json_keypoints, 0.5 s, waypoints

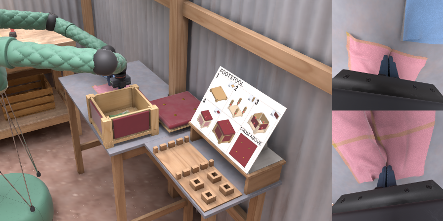R 755 -157 14, -1 0 -100, 100 -1 -1, 2. L 755 15 14, -1 0 -100, 100 2 -1, 2. Base. Camera 44 -1941 1103, 42 74 -53, 87 -49 1
{"right": {"points": [756.4, -156.9, 133.6, 744.6, -157.3, 13.7, 766.4, -157.6, 13.5]}, "left": {"points": [757.0, 15.0, 133.9, 766.2, 15.3, 13.8, 744.4, 14.9, 14.1]}, "base": [0.0, 0.0, 0.000]}

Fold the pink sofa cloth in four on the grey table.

{"right": {"points": [764.2, -157.5, 169.0, 736.6, -157.6, 51.8, 756.7, -157.6, 48.8]}, "left": {"points": [763.8, 15.8, 170.3, 756.2, 15.3, 50.1, 736.2, 14.8, 53.1]}}
